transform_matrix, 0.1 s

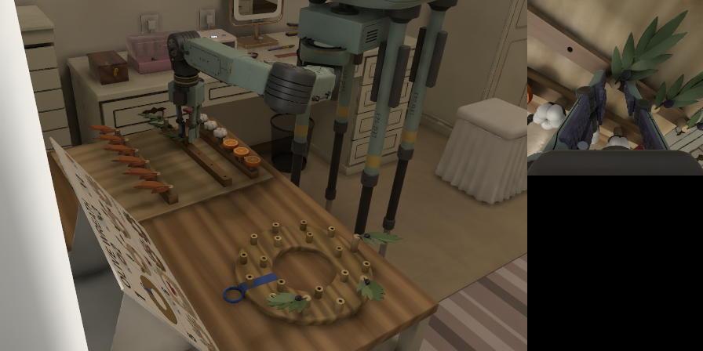R 526 -221 61, 0 1 -100, 38 -93 0, 24. Base. Camera 1293 723 672, -65 -55 -52, -67 74 5
matrix: 0.926 0.377 0.002 0.526 0.377 -0.926 0.006 -0.221 0.004 -0.004 -1.000 0.061; gripper: 0.024
base: 0.000 0.000 0.000

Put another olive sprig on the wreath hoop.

matrix: 0.926 0.377 0.004 0.526 0.377 -0.926 0.004 -0.221 0.005 -0.002 -1.000 0.052
